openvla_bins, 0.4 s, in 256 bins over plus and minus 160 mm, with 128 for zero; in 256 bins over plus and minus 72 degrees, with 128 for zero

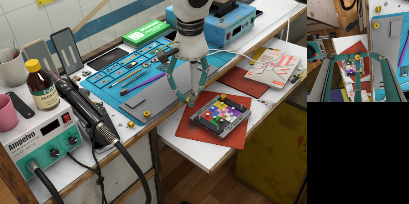R 96 -5 774, 7 75 66, -13 -65 75, 13, tips 0 -13 199, 12 6 199, -11 6 199. Base. Camera 1339, -8 -75 -65

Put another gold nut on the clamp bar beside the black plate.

167 147 129 122 77 83 0 128 128 128 128 128 128 128 128 128 128 128 128
